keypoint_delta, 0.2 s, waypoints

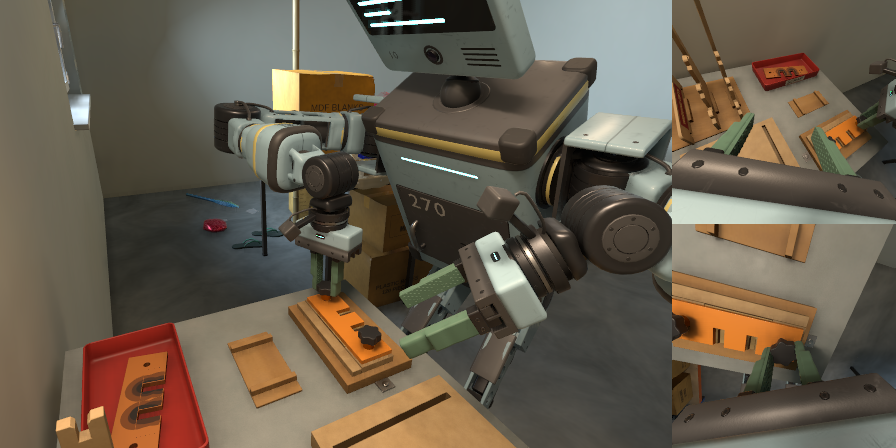R -3 384 628, 0 100 0, -83 0 55, 30. L 94 258 360, -80 60 11, 15 1 99, 80. Base. Camera 453, 1 38 92, 100 -4 0

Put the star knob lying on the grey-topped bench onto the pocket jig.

R501501500475500490520500506 L500500500
